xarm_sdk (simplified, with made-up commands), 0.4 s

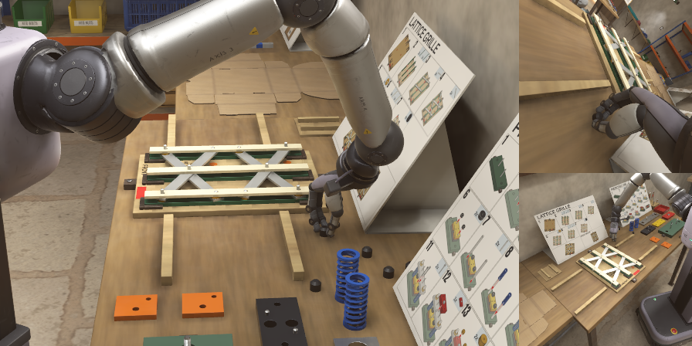R 390 -352 14, 0 0 -100, 50 87 0, 10, tips 13 27 104, 20 51 105, 5 49 105, -8 34 53. Base. Camera -737 -766 628, 83 39 -40, 43 -90 1
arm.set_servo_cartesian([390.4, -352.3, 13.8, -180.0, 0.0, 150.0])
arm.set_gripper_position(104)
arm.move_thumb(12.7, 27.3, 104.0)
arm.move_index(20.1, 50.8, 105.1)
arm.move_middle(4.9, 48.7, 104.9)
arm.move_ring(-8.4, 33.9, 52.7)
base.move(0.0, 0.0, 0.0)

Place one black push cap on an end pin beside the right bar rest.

arm.set_servo_cartesian([391.0, -352.2, 27.9, -180.0, 0.0, 150.0])
arm.set_gripper_position(0)
arm.move_thumb(12.7, 31.4, 102.8)
arm.move_index(19.6, 47.7, 104.2)
arm.move_middle(4.9, 47.4, 104.5)
arm.move_ring(-8.4, 34.9, 50.0)
base.move(0.0, -0.2, 0.0)
